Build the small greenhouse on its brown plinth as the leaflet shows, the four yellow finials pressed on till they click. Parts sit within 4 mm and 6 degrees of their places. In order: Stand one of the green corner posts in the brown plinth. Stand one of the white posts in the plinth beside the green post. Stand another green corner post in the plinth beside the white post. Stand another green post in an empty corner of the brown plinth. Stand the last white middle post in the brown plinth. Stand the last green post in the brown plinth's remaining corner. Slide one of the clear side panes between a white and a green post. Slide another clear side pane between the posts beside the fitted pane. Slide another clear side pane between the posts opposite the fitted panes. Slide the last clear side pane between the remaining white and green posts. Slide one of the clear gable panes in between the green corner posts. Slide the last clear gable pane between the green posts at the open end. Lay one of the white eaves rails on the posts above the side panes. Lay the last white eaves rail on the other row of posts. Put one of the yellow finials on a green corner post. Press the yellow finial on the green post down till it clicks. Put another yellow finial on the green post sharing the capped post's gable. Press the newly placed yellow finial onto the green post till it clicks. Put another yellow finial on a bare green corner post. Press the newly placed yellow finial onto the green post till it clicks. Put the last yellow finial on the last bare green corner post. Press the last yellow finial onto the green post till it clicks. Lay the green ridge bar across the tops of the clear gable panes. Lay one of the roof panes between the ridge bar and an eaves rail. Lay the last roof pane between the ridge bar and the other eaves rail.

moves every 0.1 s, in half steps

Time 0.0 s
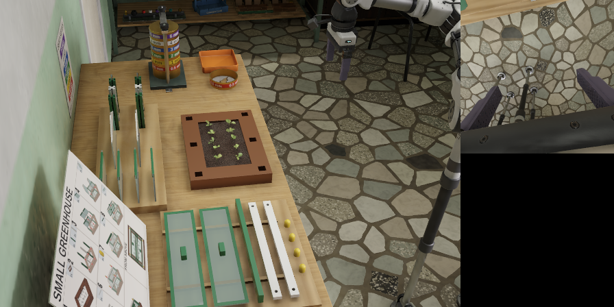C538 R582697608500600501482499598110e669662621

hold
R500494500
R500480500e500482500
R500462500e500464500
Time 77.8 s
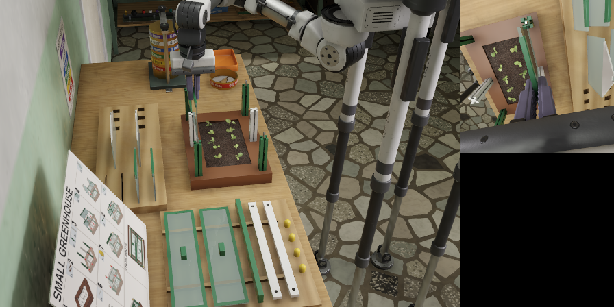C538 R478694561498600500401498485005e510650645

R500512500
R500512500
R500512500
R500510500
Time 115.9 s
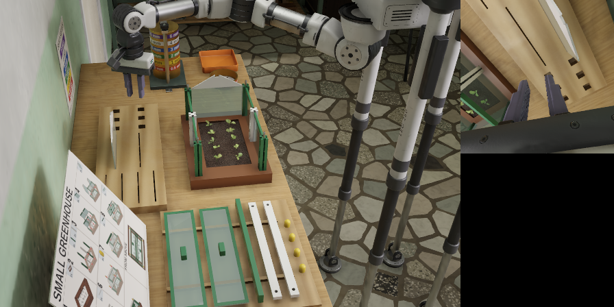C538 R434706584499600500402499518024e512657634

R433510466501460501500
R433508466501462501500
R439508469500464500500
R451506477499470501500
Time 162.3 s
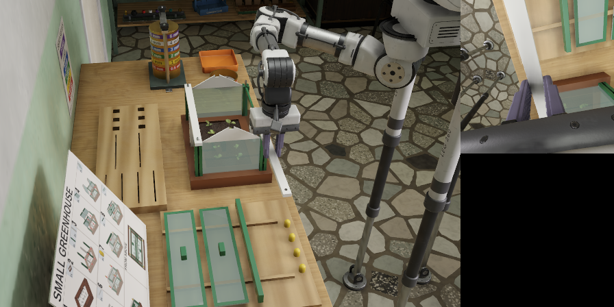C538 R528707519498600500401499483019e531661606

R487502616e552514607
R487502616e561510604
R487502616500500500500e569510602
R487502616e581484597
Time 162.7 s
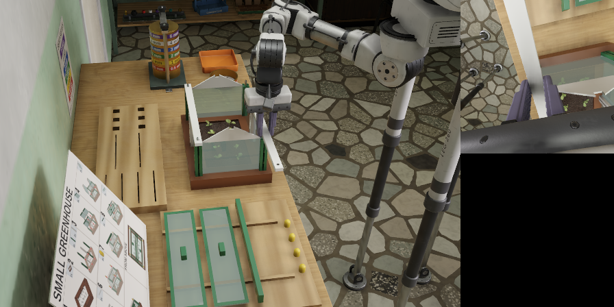C538 R526707543498600500401498483019e543664627

R485502617e588482593
R485500617e586494579
R487502613e583514570
R487502610e581520561
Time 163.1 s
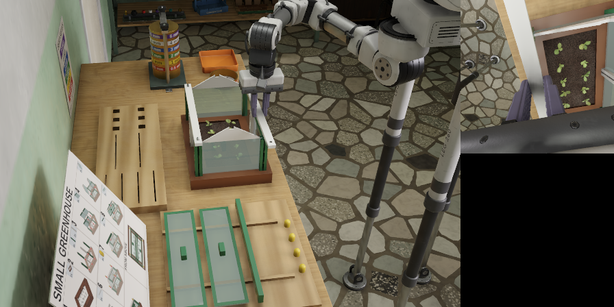C538 R523708566499600500402499483019e561663644

R487502604500500500500e577516551
R489500586e568490538
R493502561e553472525
R497500532e529474511
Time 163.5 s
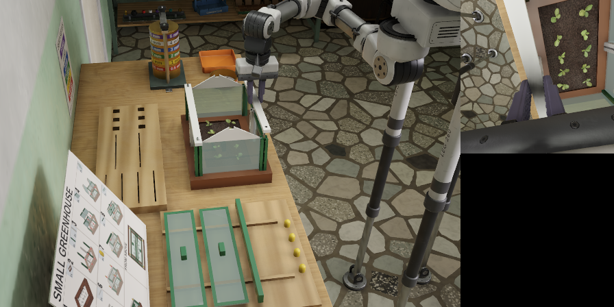C538 R521708582499600500402499483019e575663653

hold
hold
hold
hold
R500502500
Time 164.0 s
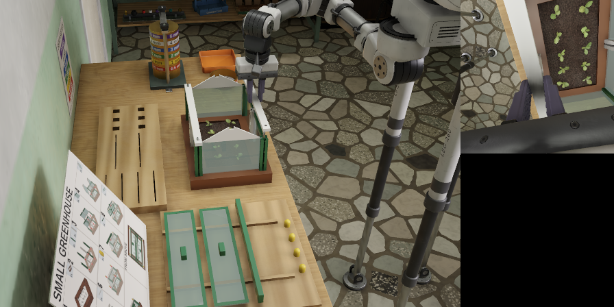C538 R521708582499600500402499483019e576661653

R500506500
R500512500500502500500
R499512499
R499512499500502500500
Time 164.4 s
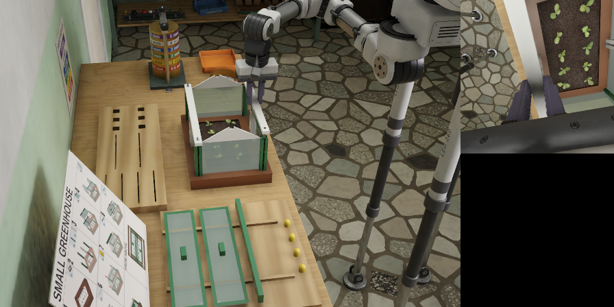C538 R521710582499600500401499484019e576662653

R500512500
R500512500500502500500
R500512500
R500512500
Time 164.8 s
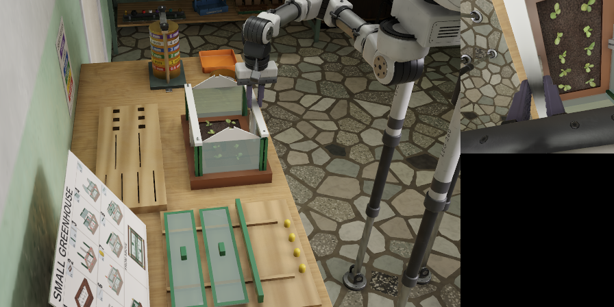C538 R521713582499600500401499485019e576664654

R500512500
R500512500
R500512500
R500510500
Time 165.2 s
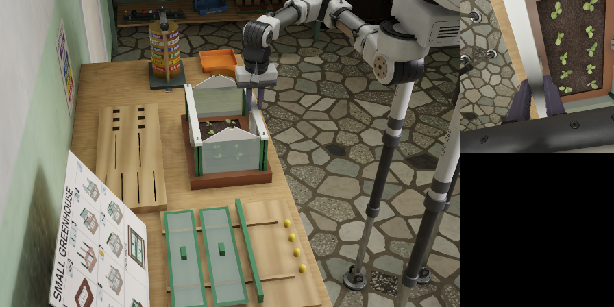C538 R520715582499600500401499485019e576665654

hold
hold
R500502500500500500510
R500502500500500500509
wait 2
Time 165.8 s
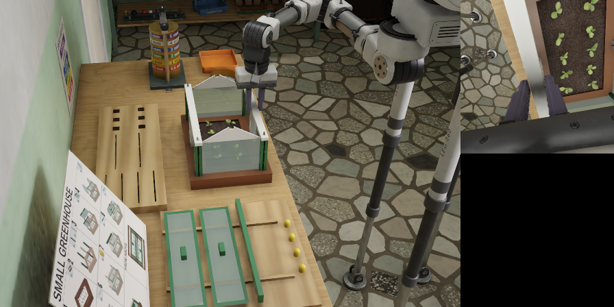C538 R521715582499600500401499485028e576666654

hold
hold
hold
R500482500
R500458500e499474496
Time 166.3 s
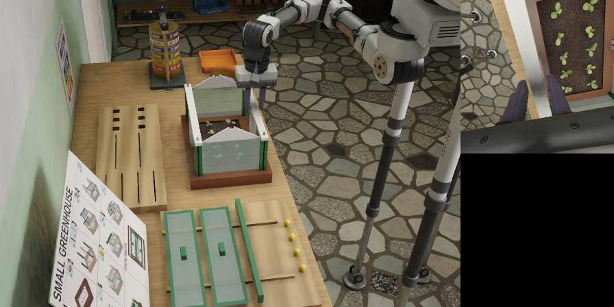C538 R521715582499600500401499485028e576665654

R504438483e489458488
R509430459500500500504
R516452426
R521486402e435476459
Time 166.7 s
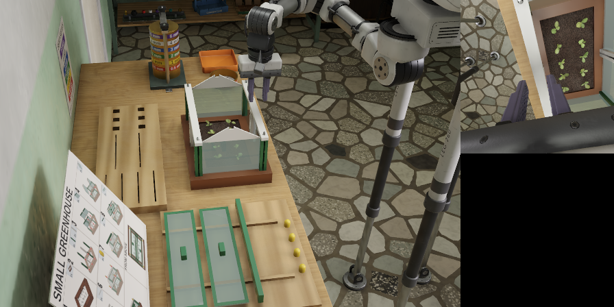C538 R523702572498600500401498485028e571657650

R526514386499500499500e423480446
R526522384
R526522384
R525522385e418490420
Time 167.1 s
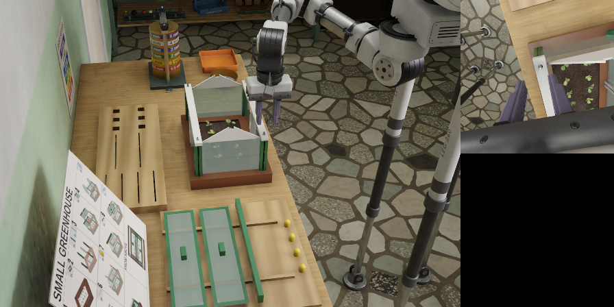C538 R528706548499600500401499485032e555654638

R527522385e423486413
R527522385e426488405
R525522385e431494398
R525522385e437496390
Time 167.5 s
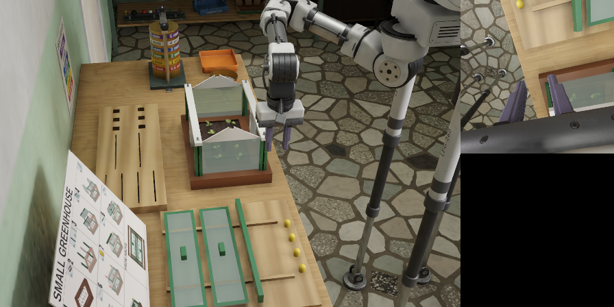C538 R533710528499600500401499485032e540652619

R525526385500500500500
R524530388
R523546398e459516394
R519568412e468526407
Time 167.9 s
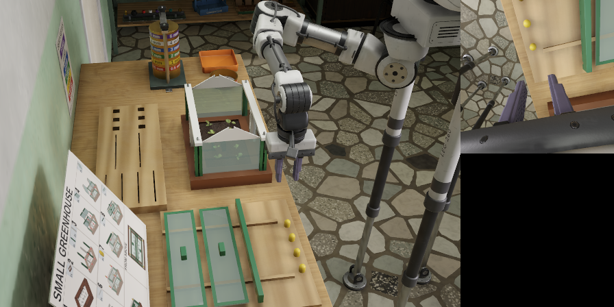C538 R538719503499600500401499485032e529653596

R514590441e477540434
R505604471499500501500e485552463
R502594493e491548487
R500572500e494538497
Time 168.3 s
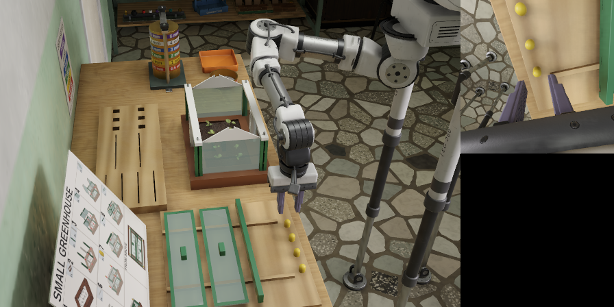C538 R540738497499600500401499485032e526662586

R500542500
R500518500
hold
hold
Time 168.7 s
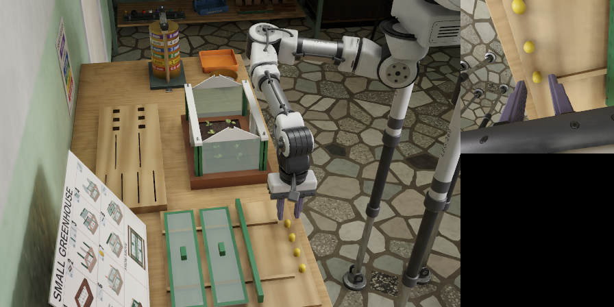C538 R540741497499600499401499485032e525665585

hold
R499514496
R499530493
R500540494
R501536499
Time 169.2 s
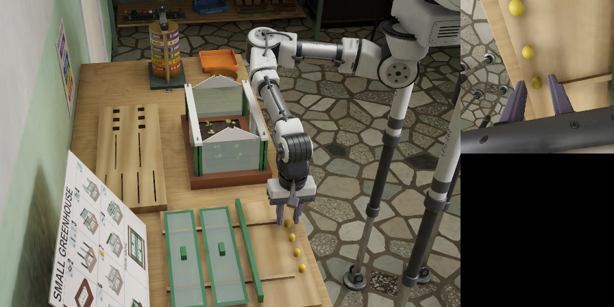C538 R540746496499600499401499485032e525668584

R500520500
R500508500
hold
R500500500500500500468
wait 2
